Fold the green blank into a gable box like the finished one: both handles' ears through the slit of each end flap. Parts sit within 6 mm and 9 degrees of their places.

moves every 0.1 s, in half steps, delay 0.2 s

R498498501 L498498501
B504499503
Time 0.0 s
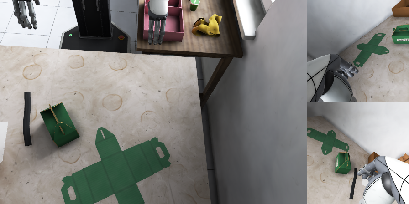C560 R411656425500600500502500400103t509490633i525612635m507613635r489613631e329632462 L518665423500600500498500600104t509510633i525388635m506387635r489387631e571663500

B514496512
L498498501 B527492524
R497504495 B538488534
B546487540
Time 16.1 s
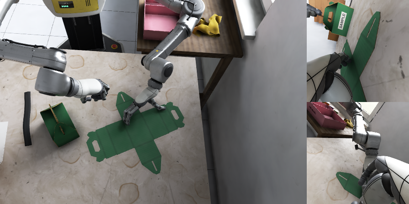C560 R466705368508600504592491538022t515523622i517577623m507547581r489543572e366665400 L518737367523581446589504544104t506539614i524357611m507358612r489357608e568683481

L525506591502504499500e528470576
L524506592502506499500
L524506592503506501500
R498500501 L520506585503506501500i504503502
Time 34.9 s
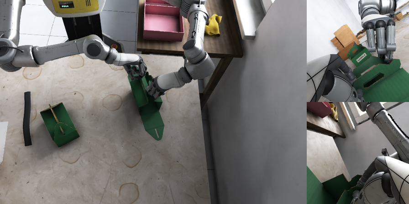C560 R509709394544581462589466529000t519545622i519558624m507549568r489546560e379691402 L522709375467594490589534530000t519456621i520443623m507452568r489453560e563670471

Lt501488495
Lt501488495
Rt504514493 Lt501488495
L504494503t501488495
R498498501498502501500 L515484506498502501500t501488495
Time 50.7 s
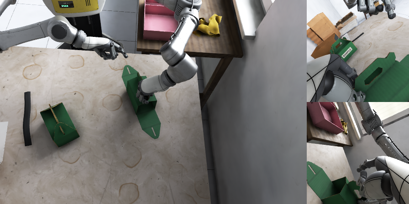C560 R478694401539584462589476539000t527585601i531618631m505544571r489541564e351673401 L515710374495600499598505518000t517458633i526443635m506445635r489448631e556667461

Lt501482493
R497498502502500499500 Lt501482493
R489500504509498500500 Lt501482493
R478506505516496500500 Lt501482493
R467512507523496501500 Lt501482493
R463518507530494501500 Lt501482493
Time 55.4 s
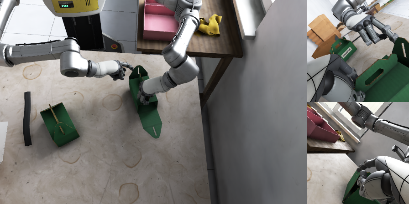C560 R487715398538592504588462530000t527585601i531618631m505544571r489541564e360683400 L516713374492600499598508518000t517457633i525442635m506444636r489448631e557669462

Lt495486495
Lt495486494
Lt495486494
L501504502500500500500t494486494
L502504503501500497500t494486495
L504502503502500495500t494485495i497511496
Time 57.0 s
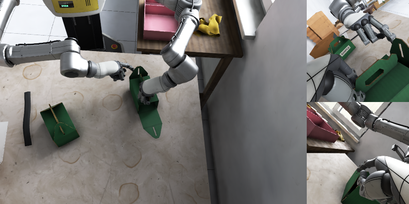C560 R487715397538592503588462530000t527585601i531618631m505544571r489541564e361683400 L517713375496600500598504518000t517458633i524443635m506445635r489448631e557668462

R507496492 Lt493485494
R504496491 Lt493485494
R502498492 Lt493485494
R501498490 Lt493485494
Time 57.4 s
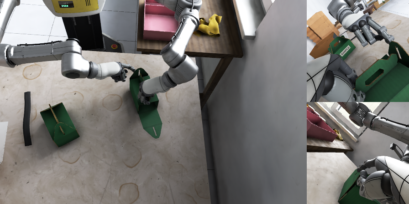C560 R489714395538592503588463529000t527585601i531618631m505544571r489541564e362683400 L517713375496600500598504518000t517458633i524443635m506445635r489448631e557668462

R503498489 Lt493485494
R503498489 Lt493485494
R501498490 Lt493485494
R501498490 Lt493485494
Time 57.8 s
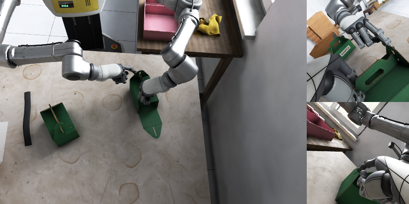C560 R489714393538592503588463529000t527585601i531618631m505544571r489541564e363683400 L517713375496600500598504518000t517458633i524443635m505445635r489448631e557668462

R501500490 Lt493485494
R501500490i499501500 Lt493485494
R501502490 Lt493485494
R501502490 Lt493485494
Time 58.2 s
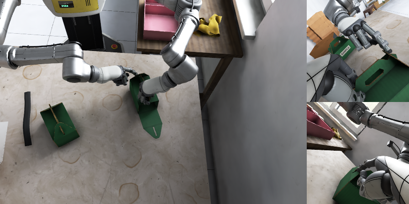C560 R490714391538592503588463529000t527585601i532618631m505544571r489541564e365684400 L517713375496600500598504518000t517458633i524443635m505445635r489448631e557668462

R502502492i498500500 Lt493485494
R502502495 Lt493485494
R501502497500502500500 Lt493485494
Ri497499501 Lt493485494
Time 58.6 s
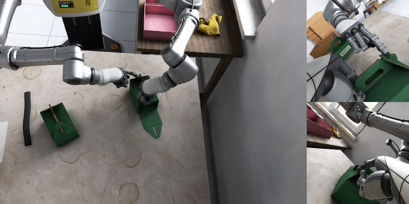C560 R491715389538592503588462529000t527585601i532619631m505544571r489541564e366684400 L517713375496600500598504518000t517458633i524443635m505445635r489448631e557668462

Lt493485494
Lt493485494
L498498501t493485494
Ri496500500 Lt493485494
Lt493484495
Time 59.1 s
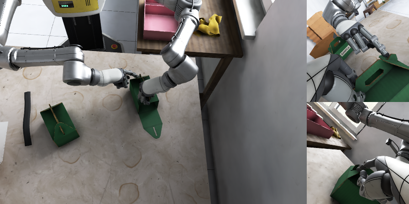C560 R491715389539592503588462529000t527585601i532619631m505544571r489541564e366685400 L517713375496600500598504518000t517458633i524443635m505446635r489448631e556668461

Lt493484495
Ri496499500 Lt493484494
Lt493484494
Ri496498501 Lt493484494
Lt493484494
Lt494486494i499509496m500508495
R494494506 Lt497494498i500504498m500504498
R487488514 L498498501500500500500t500501500i500499500m500499500
R474482515i498498500 L495488507501502497500r500499500
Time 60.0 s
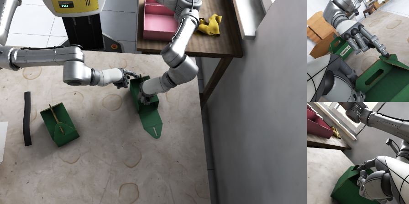C560 R491715389539592503588462529000t527585601i530619631m505544571r489541564e366684400 L517713374496600500598504518000t517458633i525443635m506445635r489448631e556668461

R461476508i501499500 L493476516501506493500t500501500i499499500m500499500r500498500
R452476499i503501499 L486466533499508494500t500501500m500499500r500498500
R450478496 L482464551t500501500i500498500m500498500r500497500
R449482494 L483472555502502499500t499506500i500494500m500492500r500493500
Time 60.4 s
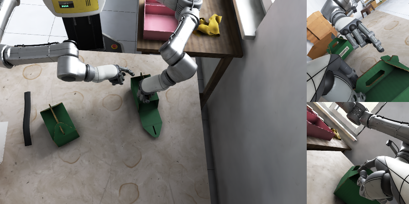C560 R484711390538592503588462528000t527585601i529618631m505544571r489541564e358682400 L516710378499600500599501515002t517461634i524441635m506444636r489447631e558665463

R449484494 L484484550502500499500t500502501i501497501m501495500r500496500
R456492504503504498500e458500507 L488494532t501496501i501504501m501504500r500501500
R467502523505508497500e461504508 L494498515t501495501i501505500m501505500
R479510537506510494500e464506509 Lt501494500i500507499m500506500
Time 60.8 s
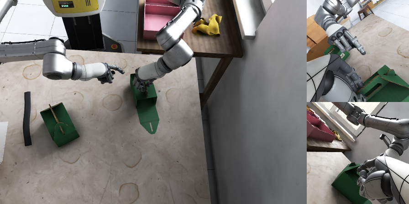C560 R475708389539592503588462528000t527585601i531618631m505544571r489541564e351682401 L513706387500600500599500514010t516464634i525437636m506438636r489442631e562663469

R488514543508512493500 Lt501494500
R489516547510514492500 Lt501492497i499505498m500502498r500504500
R492518548510514492500 L498498501t502484494i498509496m500504497
R497522531508510493500 L498482505500502500500t502478490i497513494m499506496
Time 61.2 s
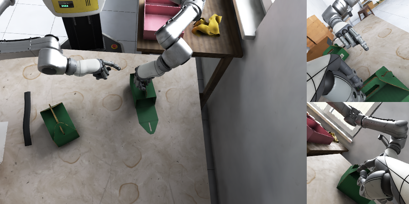C560 R471710398543590504589457517000t527585601i531619631m505544571r489541564e341683404 L513706388500600500599500514000t517459635i525443636m507444636r489445631e562663470

R504526507504506495500 L499460514500506500500t502478491i497512495r500503498e497482499
R509524483503502496500 L502440529500510500500t502479492i497512495m499507497r500504498e501470511
R513518465 L506426540500514500500t502479492r500503499
R514510456 L508422552500518500500t502479492i498513495r500501500
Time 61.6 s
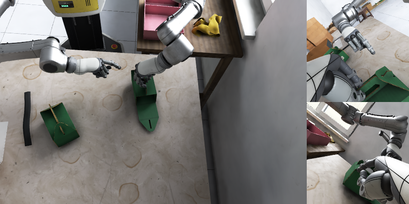C560 R472716400547588505588453510000t527585601i531619631m505544571r489541564e340689405 L513699390500600500599500510000t517457634i525443635m506444635r489448631e563660472

R515506453 L508426560500520500500t502479492
R515504453 L507432567500524500500t502479492r500502499
R514504451 L508440573503526501500t502479491
R514502451e531500494 L512448580503528501500t501479491e510476535
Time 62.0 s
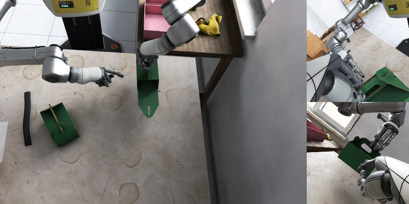C560 R475718390547588506588453510000t527585601i531619631m505544571r489541564e345689404 L515684402500600499600500495000t517458634i526444636m506444635r489448631e565654478

R512502452 L513456585502530499500t501479491
R511500457 L510466577502528499500t501479491
R508500466 L508478564503522501500t501479492
R506500478 L504488541503514501500t501479492
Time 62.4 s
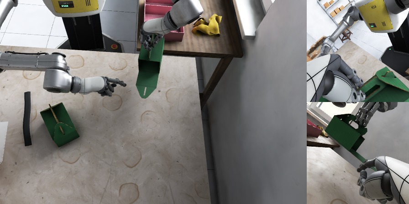C560 R478719380547588506588453510000t527585601i531619631m505544571r489541564e351690403 L518675419500600499597500475000t517458634i526444636m506444635r489449631e568649487

R501500493 Lt501479492
R497498499 Lt501478491
Lt501478491
Lt501478491
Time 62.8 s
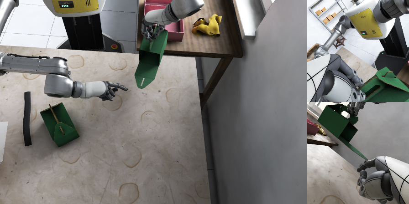C560 R479719377547588506588453510000t527585601i531619631m505544571r489541564e353690402 L519673424499600500595501469000t517458634i526444636m506444635r489449631e569649489

L499512498501498502500t501479492
L501532490499494503500t501479492
L502556483498490505500t501479491
L502572478499488507500t501478491e507530501
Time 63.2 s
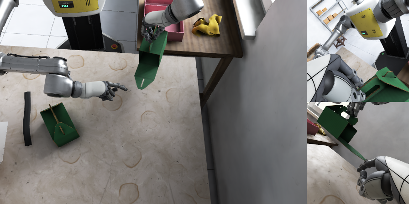C560 R479719377547588505588453510000t527585601i531619631m505544571r489541564e353690402 L519677423498600501596502471000t517458634i526444636m506444635r489449631e569650490

L502582478499488507500t501478491e507530505
L500584484498488505500t501479491
L500578488497492504500t501479491
L499570494499494503500t501479491
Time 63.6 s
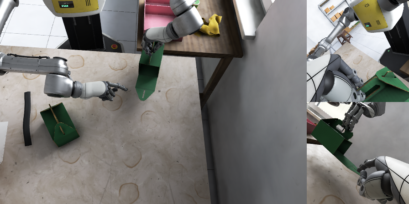C560 R479719376547588505588453510000t527585601i531619631m505544571r489541564e353690402 L520694418493600500598507480000t517458634i526444636m506444635r489449631e571657491

L498552497t501479492
L498532501t500481493i496511496
L498514501t500491497i498505498m500503498r500501500
Lt500500499i501500500m500499500r500499500
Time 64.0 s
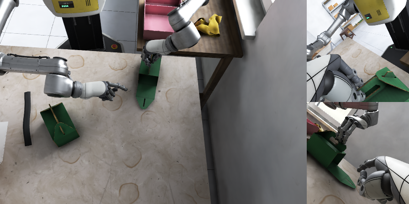C560 R479719376547588505588453510000t527585601i531619631m505544571r489541564e353690402 L520706417492600500598508482000t517458634i525444636m506444635r489449631e572662491

Lt500501500i501499500
Lm500499500r500498500
Lt500501500i500499500m500499500r500498500
Lt500501500i500498500m500498500r500497500
Lt499505499i500493499m500494500r500494500
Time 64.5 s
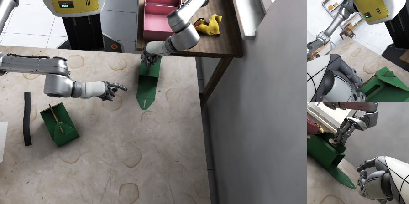C560 R479719376547588505588453510000t527585601i531619631m505544571r489541564e353690402 L520706417492600500598508482002t517460634i526442636m506443635r489448631e572662491

Lt499508500i500490499m500490500r500486500
Lt499509500i499490500m500489500r500490500
Lt499505500r500489501
Lr500493501
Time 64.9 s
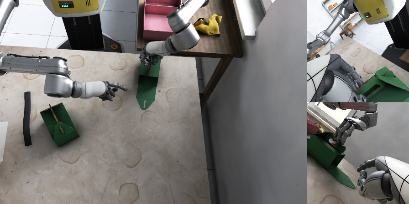C560 R479719377547588505588453510000t527585601i531619631m505544571r489541564e353690402 L520706417492600500598508482016t516466634i526434635m506434635r489437630e572662491

hold
hold
hold
hold
hold
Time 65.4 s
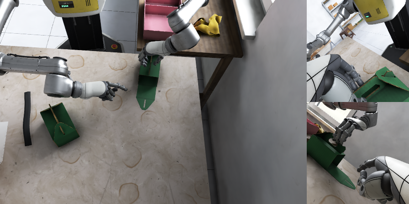C560 R479719377547588505588453510000t527585601i531619631m505544571r489541564e353690402 L520706417492600500598508482024t515470634i525430636m506429635r489429631e572662491

L499496510498506497500
L501496522499512494500
L500496530501516490500
L500496530501518490500
L500496521501514493500
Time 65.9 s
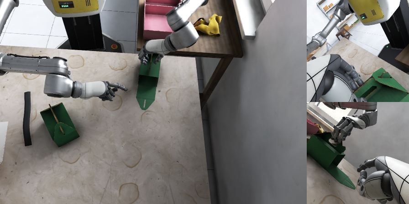C560 R479719377547588505588453510000t527585601i531619631m505544571r489541564e353690402 L520706421496600500597504475024t515470634i525430636m506429635r489429631e572661492

hold
L499498503
hold
Li500501500m500501500r500501500
L497498502t501496501i500505500m500504500r500505500
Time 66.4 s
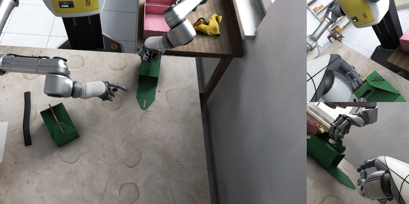C560 R479719377547588505588453510000t527585601i531619631m505544571r489541564e353690402 L521706423499600500595501469024t515470634i525430636m506429635r489429631e572661493

L495498503500496500500i500506500m500505500r500505500
Lt501495500i500506500m501505500r500506500
Lt501494500i500506500m501505500r500506500
Lt501495500i500506500m500505500r500506500
Lt501495500i500506500m500506500r500506500
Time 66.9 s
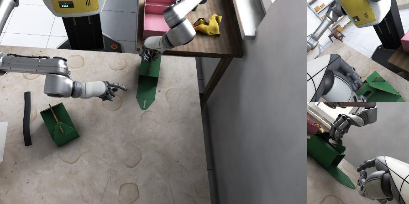C560 R479719377547588505588453510000t527585601i531619631m505544571r489541564e353690402 L520706423499600500596501471011t516464634i525437636m507436636r489436632e573661493

Lt501495500i500506500m500506500r500506500
Lt501495500i500503500m500506500
Lt501494498i499505498m500501499r500505500
Lt501487495i498509496m500501498r500504500
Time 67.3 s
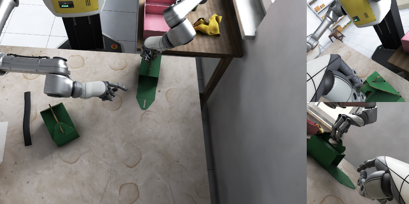C560 R479719377547588505588453510000t527585601i531619631m505544571r489541564e353690402 L520706423499600500596501471001t517460635i526442637m507443636r489444632e572660493

L498482501t502479491i497511495m499503497r500504498
L498458501t503477490i498509495r500505498e495484491
L498432501t503476491i498510496m500504499e493472492
L497412502t502477491i498512494r500503499
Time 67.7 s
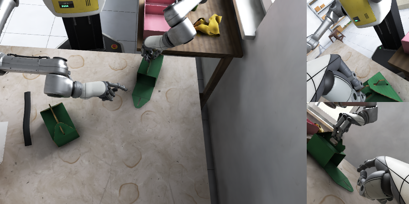C560 R479719376547588505588453510000t527585601i531619631m505544571r489541564e353690402 L521702423499600500596501471000t517459634i524445636m506445634r488446631e572659493

R502498499 L497404502t502479492i497514494r500504498
R507498496500498500500 L498404501t502479492
R510498494 L498416501t502479492m499504498
R511498496500498500500 L498430501t502478492
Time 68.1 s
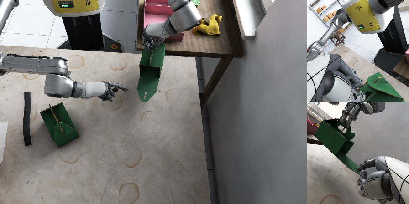C560 R479719376547588506588453510000t527585601i531619631m505544571r489541564e353690402 L520685423499600500596501471000t517458634i526444636m507444634r488446632e571654492

R507496496500498500500 L498456501t502478492
L497480502t502478491
Lt502479491
Lt502479491
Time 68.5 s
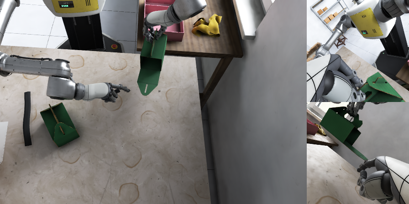C560 R482719375547588507587453512000t527585601i531619631m505544571r489541564e357691402 L521673423499600500596501471000t517458634i526444636m506445634r488446632e569649490

Lt501479492
R513500507500506500500 L501500502499500503500t501479492m500504498
R534502508500512500500 L507500501498500505500t501479492e501502502
R555500504499512498500 L511504503500500509500t501479492e502502503
R567498493 L511506503500500509500t501479492
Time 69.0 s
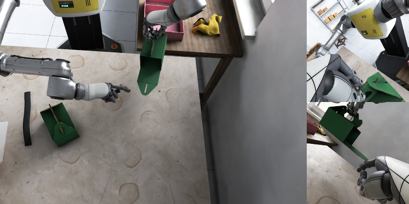C560 R484719375547588505588453509000t527585601i531619631m505544571r489541564e359690401 L521673423498600500596502471000t517458634i526444636m506445634r488447632e569649490

R551498490 L507518501499500507500t501479492
R522500495 L503532501t501479492
R502496499 L497550502t501479492
R497490502 L495562503t501479492
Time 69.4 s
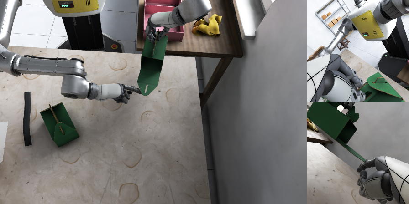C560 R495719374547588504588453506000t527585601i531619631m505544571r489541564e368689401 L523676423492600500595508471000t517458634i526444636m506445634r488447632e570650492

R499490510e501488497 L497568502t501479492
R502494520e501488497 L499564503t501479492r501503499
R505496529 L497558502t501479492
R503500535i500500501 L497554502t501479492m500504498
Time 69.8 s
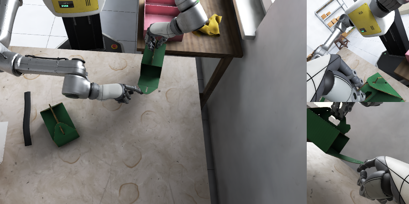C560 R496718375547588503588453506000t527585601i531618631m505544571r489541564e368687401 L523690423492600500595508471000t517458634i526444636m506445634r488447631e572656494

R505500538500500500500 L497548502t501479492e502516499
R505500543 L498540501t501479492e501512497
R507496546 L498530501t501479492
R506492547i500500499 L498522501t501479492i496514494
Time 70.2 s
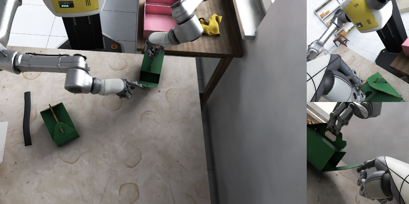C560 R497719381547588503588453506000t527585601i531618632m505544571r489541564e367687401 L523701423492600500595508471000t517458634i526444636m506445634r489447632e573659495

R506490547 L498512501t501479492
R506488544 Lt501479492
R503488539 Lt500479492
R501492534 L498500501t500479492
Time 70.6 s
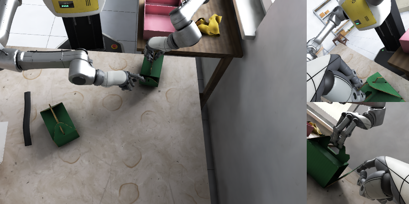C560 R499717391547588503588453506000t527585601i531618631m505544571r489541564e366687401 L523706423492600500595508471000t517458634i524444636m506445634r489447632e573661495

R499494528 Lt500479492
R501496522 Lt500479492
R502496520 Lt500479492
R503498517 Lt500479492
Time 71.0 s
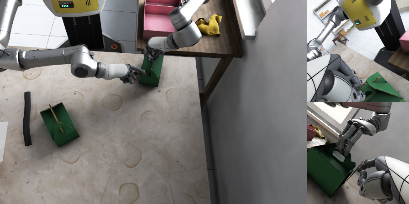C560 R499716398547588503588453506000t527585601i531618631m505544571r489541564e366690401 L523706423492600500595508471000t517458634i524443636m506445634r489447632e573661495

R503500517 Lt500479492
R502500520 Lt500479492
R501502518i501500501 Lt500479492
R502502515 Lt500479492
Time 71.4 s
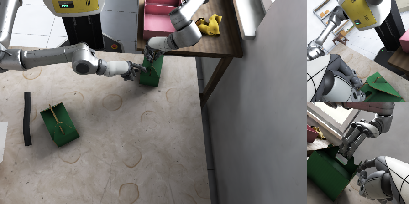C560 R500716401547588503588453506000t527585601i530618631m505544571r489541564e367691401 L523706423492600500595508471000t517458634i524443636m506445634r489447632e573661495

R501502513i501501500 Lt500479492
R500502512 Lt500479492
R500502509i502502499 Lt499479492
Ri503501499 Lt499479492
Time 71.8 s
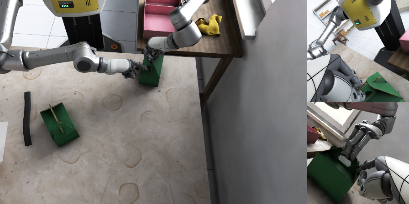C560 R501717404547588503588453506000t527585601i530618632m505544571r489541564e368694402 L523706423492600500595508471000t517458634i524443636m506445634r489447632e573661495

Lt499479492
Ri504501499 Lt499479492
L498498501t499479492m500505498
Ri505501500 Lt499479492
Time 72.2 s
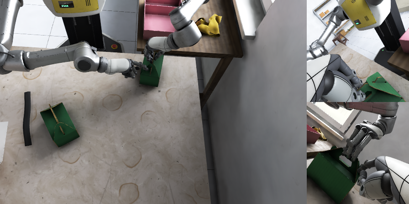C560 R501717404547588503588452505000t527585601i530619631m505544571r489541564e368695402 L523706423492600500595508471000t517458634i524443636m507445634r489447632e573661495

Lt499480492
Lt499479492
R498500505 Lt499479492
R496496500 Lt499489497i499507498m500502499r500502499
R491490491i505500499 Lt500501500i500501500m500501500r500501500
R483480482 Li500499500m500499500r500499500
R475472475i499500500
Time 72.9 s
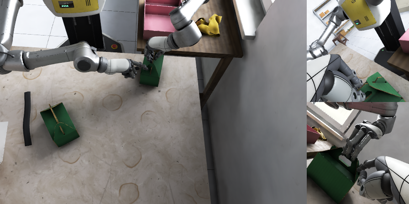C560 R500716403547588503588453505000t527585601i534619631m505544571r489541564e367694402 L523706423492600500595508471000t517459635i525443637m507444634r489446632e573661495

R470468475i497500500 L498496501t500500499i500499500m500499500r500498500
R466468475i497500501 L497490502i500499500m500498500r500498500
R465468478 L497474502t500502500i499497500m500497500r500497500
R464466481 L497450502t499506500i499493499m500493500r500492500
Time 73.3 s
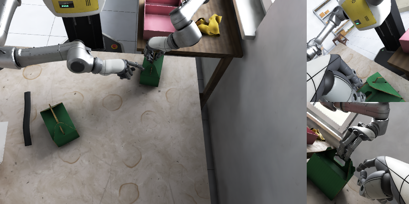C560 R495710398547588503588453506000t527585601i532619631m505544571r489541564e361686401 L523705423492600500595508471002t517461634i525441637m507443634r489445632e573661495

R462468485i499499500 L499428503t499508500i500489499m500490500r500488500
R459468488 L498414501t498510500i501489499m500488501r500485500
R462470494 L498410501t498510500i501489500m500488501r500487500
R469476497 L497412502t498511500i501490500m500489501r500489500e490470485
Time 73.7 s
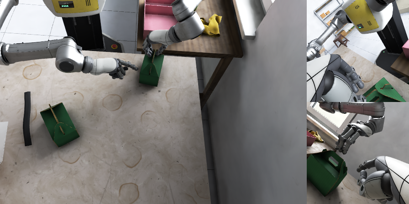C560 R487704394547588503588453506000t527585601i531618631m505544571r489541564e354680401 L523692423492600500595508471021t515469634i524431635m507432635r489432632e572657494

R478484498 L498434501t498511500i500490500m500489500r500489500e490474487
R489492501 L498466501t498511500i500490500m499489500r500489500
Lt498511500i500489500m499489500r500489499
Lt498511500i500489500m500490500r500489499
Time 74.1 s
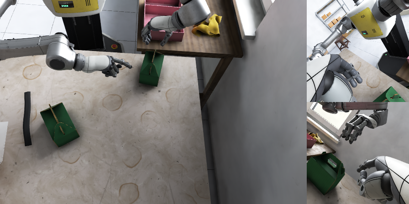C560 R482700393547588503588453506000t527585601i531618631m505544571r489541564e350677401 L523679423492600500595508471045t513480634i525419635m507419635r489419632e571652493

Lt498511500i500489500m500490500r500489500
Lt498510500i500490500m500489500r500489500
Lt498510499i500490500m500489500r500490500
Lt498510499i500489500m500489500r500490500
